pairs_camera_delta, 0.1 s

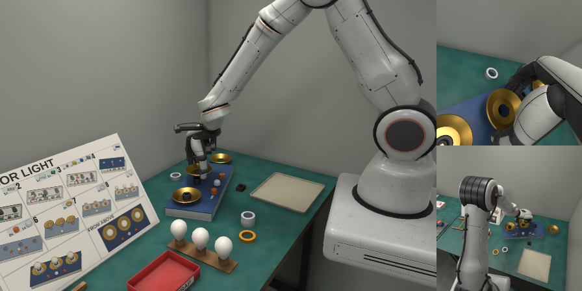R -70 79 1149, 2 91 40, -34 -37 86, 88, tips 22 12 176, 33 121 178, 9 122 178, -15 59 83, -31 58 75. Base. Camera 594, -1 -93 -37

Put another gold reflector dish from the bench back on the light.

position x=-8 y=+14 z=+2 rotation rx=-0.1 ry=+0.1 rz=+0.0 grip=-15 thumb thumb_x=+0 thumb_y=+7 thumb_z=+0 index index_x=+0 index_y=-3 index_z=+0 middle middle_x=+0 middle_y=-2 middle_z=+0 ring ring_x=+0 ring_y=+0 ring_z=+0 little little_x=+1 little_y=+0 little_z=+0 | base forward=+0 left=+0 turn_left=+0.0
